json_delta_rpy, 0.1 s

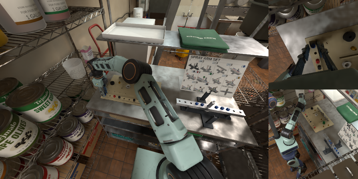R 447 516 45, 0 0 -100, 100 1 0, 34. Base. Camera -4 154 678, 65 16 -75, 24 -97 0

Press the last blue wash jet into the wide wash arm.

{}
